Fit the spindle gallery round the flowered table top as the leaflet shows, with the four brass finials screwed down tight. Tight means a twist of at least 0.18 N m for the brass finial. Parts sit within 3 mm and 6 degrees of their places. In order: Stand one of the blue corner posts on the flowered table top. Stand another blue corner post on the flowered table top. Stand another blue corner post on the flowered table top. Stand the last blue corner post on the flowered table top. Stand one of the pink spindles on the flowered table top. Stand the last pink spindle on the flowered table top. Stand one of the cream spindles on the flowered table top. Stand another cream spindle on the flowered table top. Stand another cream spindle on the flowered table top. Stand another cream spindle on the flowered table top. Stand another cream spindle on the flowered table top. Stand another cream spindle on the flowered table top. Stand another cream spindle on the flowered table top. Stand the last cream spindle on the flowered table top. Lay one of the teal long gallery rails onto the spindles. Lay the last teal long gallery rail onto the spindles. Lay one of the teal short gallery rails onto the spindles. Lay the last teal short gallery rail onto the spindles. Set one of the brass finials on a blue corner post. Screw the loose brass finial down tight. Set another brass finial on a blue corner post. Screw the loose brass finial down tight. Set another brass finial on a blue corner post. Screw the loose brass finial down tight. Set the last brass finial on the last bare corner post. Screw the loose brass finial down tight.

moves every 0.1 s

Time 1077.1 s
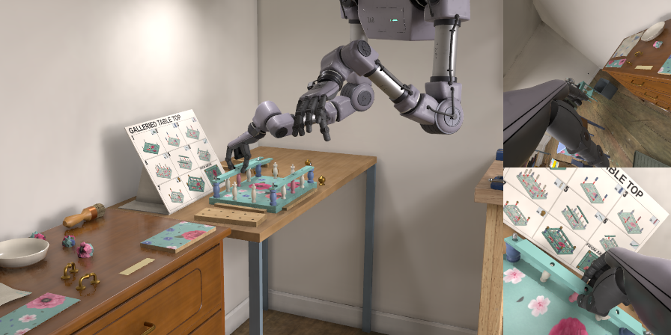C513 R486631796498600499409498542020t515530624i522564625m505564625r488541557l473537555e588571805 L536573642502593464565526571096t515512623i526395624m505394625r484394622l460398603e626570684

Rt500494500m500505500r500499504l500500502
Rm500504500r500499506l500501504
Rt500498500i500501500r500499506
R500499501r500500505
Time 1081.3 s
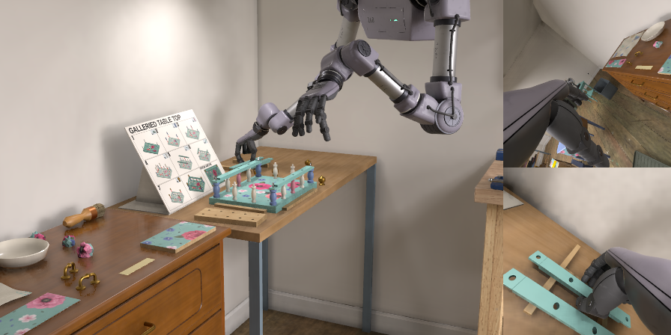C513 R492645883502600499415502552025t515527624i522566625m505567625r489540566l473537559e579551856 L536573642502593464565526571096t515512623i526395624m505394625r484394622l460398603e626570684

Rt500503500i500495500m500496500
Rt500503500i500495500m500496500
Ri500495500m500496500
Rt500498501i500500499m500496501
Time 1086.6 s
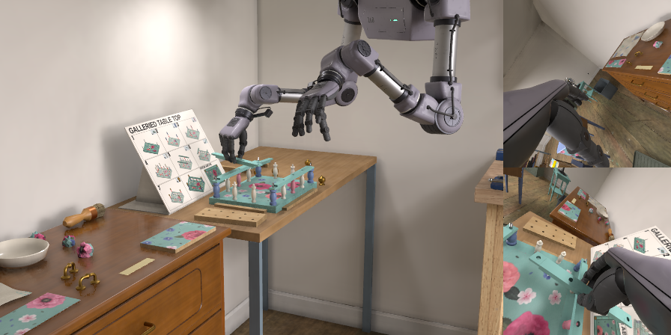C513 R485619784501600502432502427014t515531624i522560625m505560625r488541558l473537554e577568823 L536573642502593465565526571096t515512623i526395624m505394625r484394622l460398603e626570684

B501525476
B501540461
B502550452
B502550452
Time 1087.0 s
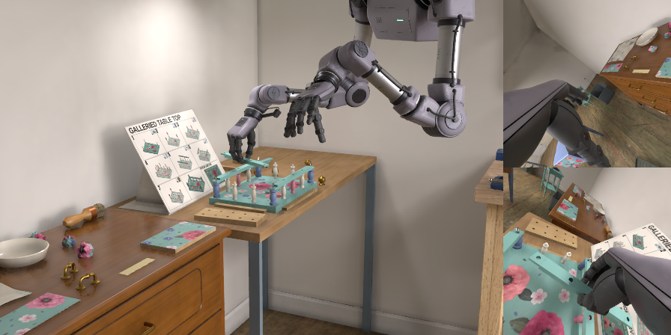C513 R491619783501600501427502432014t515531624i522560625m505560625r488541558l473537554e589568814 L532573638499593464570526566096t515512623i526395624m505394625r484394622l460398603e624570671

B501541460
R498499501500500500500 B500525475
R499499503
hold
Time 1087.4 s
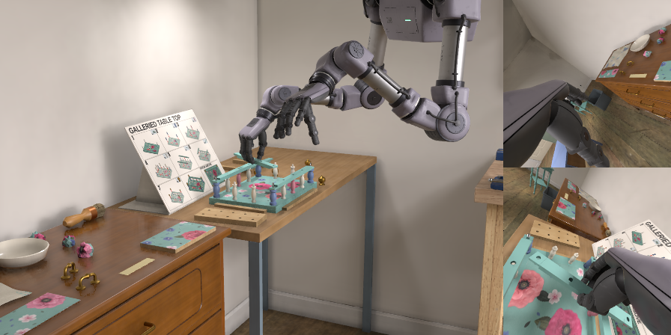C513 R501620781501600501420502440014t515531624i522560625m505560625r488541558l473537554e598568805 L526573632496593464577526559096t515512623i526395624m505394625r484394622l460398603e621570659

hold
hold
hold
hold
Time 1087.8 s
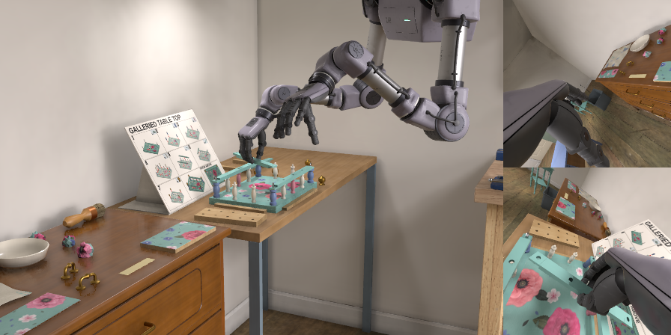C513 R500619781501600501420502440014t515531624i522560625m505560625r488541558l473537554e597568805 L526573633496593465577526559096t515512623i526395624m505394625r484394622l460398603e621570659

R498501491500496500500
R495502480500492500500
R491503467500488500500
R489504459500485500500
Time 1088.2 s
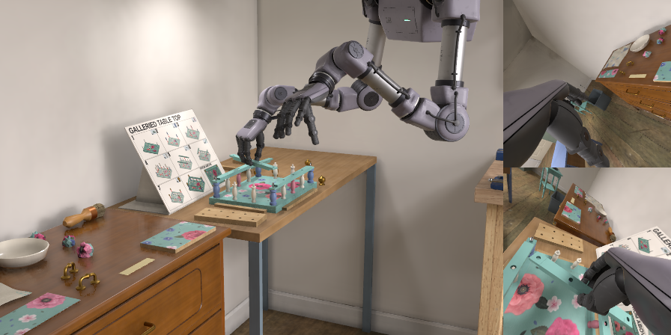C513 R498620774501600501427502432014t515531624i522560625m505560625r488541558l473537554e594569799 L526573633496593465577526559096t515512623i526395624m505394625r484394622l460398603e621570659

R488504453500482500500
R488504452500482500500
R489506456500483500500
R491508465500485500500
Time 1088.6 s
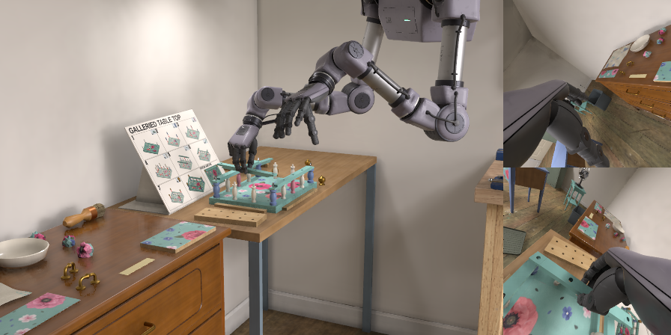C513 R494622757501600502443502418014t515531624i522560625m505560625r488541558l473537554e584569782 L526573633496593464577526559096t515512623i526395624m505394625r484394622l460398603e621570659

R495509479500489499500
R497508491500493500500
R500505498
R500502500500499500500
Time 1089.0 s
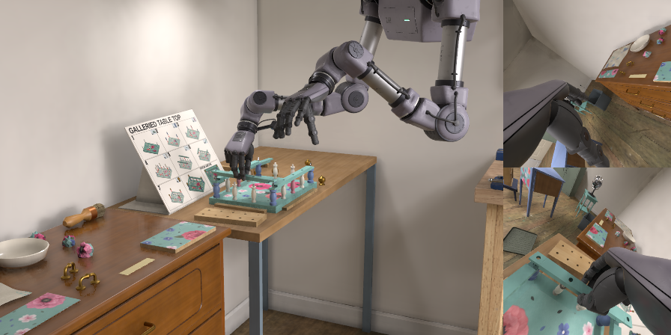C513 R492625750501600502455502411014t515531624i522560625m505560625r488541558l473537554e579568778 L526573633496593465577526559096t515512623i526395624m505394625r484394622l460398603e621570659

hold
hold
hold
hold
R500500501
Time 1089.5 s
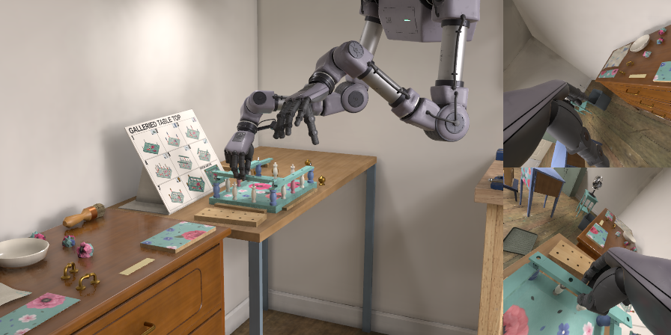C513 R492626750501600502456502410014t515531624i522560625m505560625r488541558l473537554e579568778 L526573633496593465577526559096t515512623i526395624m505394625r484394622l460398603e621570659

hold
R500500501
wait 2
R500500500499500500500
R500501500498500500500
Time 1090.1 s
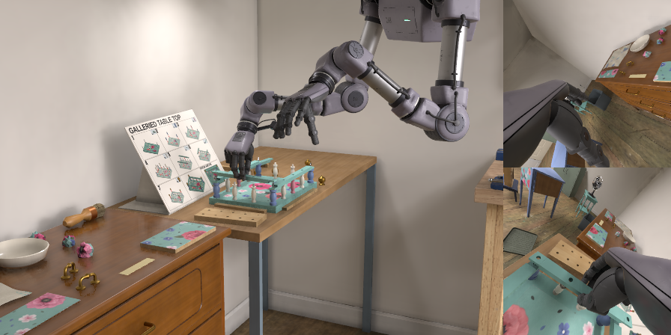C513 R492626750501600501456501410014t515531624i522560625m505560625r488541558l473537554e579568778 L526573633496593465577526559096t515512623i526395624m505394625r484394622l460398603e621570659

R500502500497499499500
R501503500496499499500
R500503500
R501505500
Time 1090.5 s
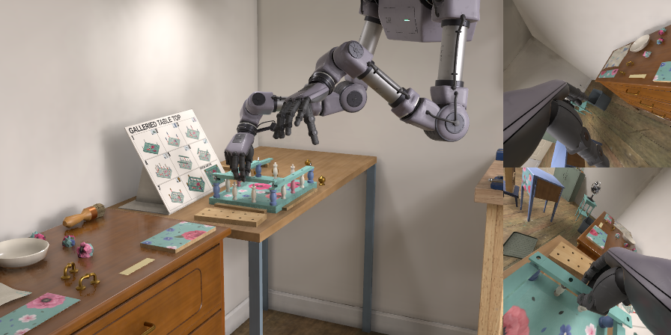C513 R492627750502600497456498410014t515531624i522560625m505560625r488541558l473537554e578568780 L526573633496593465577526559096t515512623i526395624m505394625r484394622l460398603e621570659

R500505499
R500505499
R499506500
R500506500
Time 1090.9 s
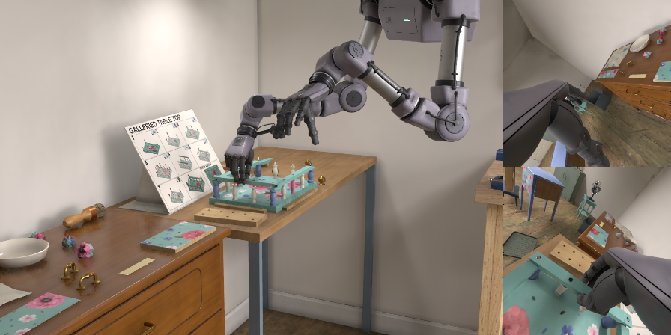C513 R492629750502600497456498410014t515531624i522560625m505560625r488541558l473537554e578568780 L526573633496593465577526559096t515512623i526395624m505394625r484394622l460398603e621570659

R500506500
R500505500
R500504500
hold
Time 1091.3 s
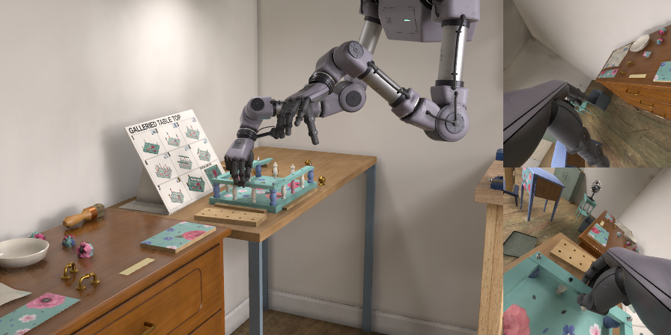C513 R492631750502600497456498410014t515531624i522560625m505560625r488541558l473537554e577568780 L526573633496593465577526559096t515512623i526395624m505394625r484394622l460398603e621570659

hold
Rt503523492i499487495m500490496
R500500500500499500500t501508498i500495499m500497499
Rt500499500i500501500m500501500
R500500500500500500500
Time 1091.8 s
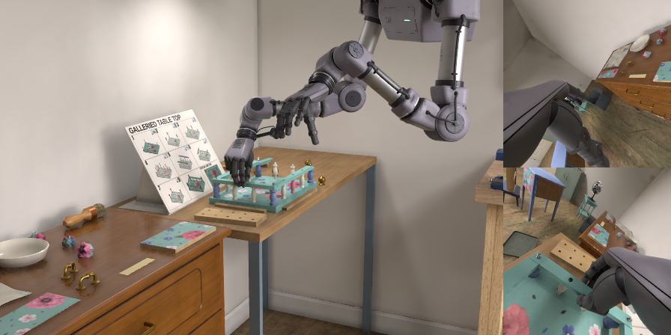C513 R492631750502600497457498410018t515529625i522561626m505561625r488541558l473537554e577568780 L526573633496593465577526559096t515512623i526395624m505394625r484394622l460398603e621570659

Ri500501500m500501500
Rt500500499i500501500m500501500
Rt500498500i500503500m500503500
Rt500494500i501507500m500506500r500500502l500500502
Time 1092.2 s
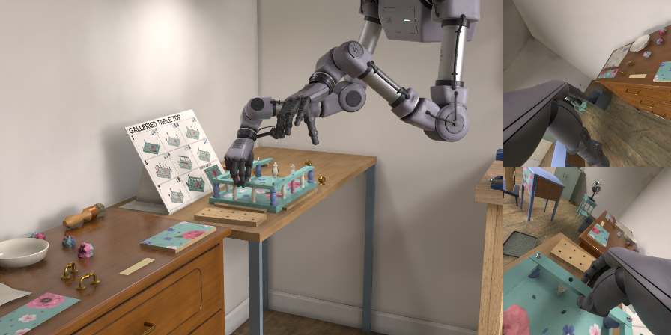C513 R492631750502600497457498410022t515528624i522564626m505564625r488541558l473537554e577568780 L526573633496593465577526559096t515512623i526395624m505394625r484394622l460398603e621570659

Rt500495500r500499505l500500503
Rt500498500i500503500r500499506l500501504
R500499500t500501500r500500505
R500490501500503500500r500500503l500501502
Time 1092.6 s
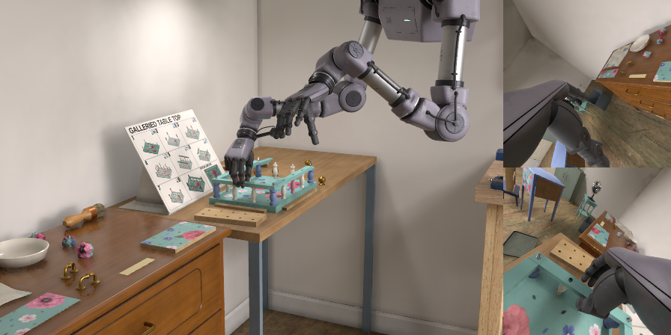C513 R492631750502600497457498410029t515524624i522568626m505568625r489540564l473537559e577568780 L526573633496593465577526559096t515512623i526395624m505394625r484394622l460398603e621570659

R500480503500507499500r500500502
R501471509500512499500
R501467517500516500500
R503472529501518500500
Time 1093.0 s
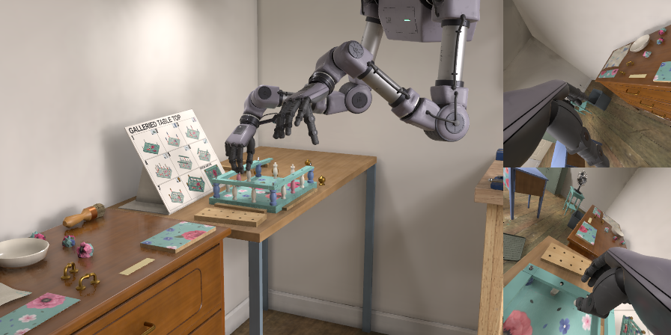C513 R492619755502600497441498419029t515525624i522568626m505568625r489540566l473538559e582569782 L526573633496593465577526559096t515512623i526395624m505394625r484394622l460398603e621570659

R503480539501520499500
R503491548500519499500
R504498553500518500500
R504503555501517500500
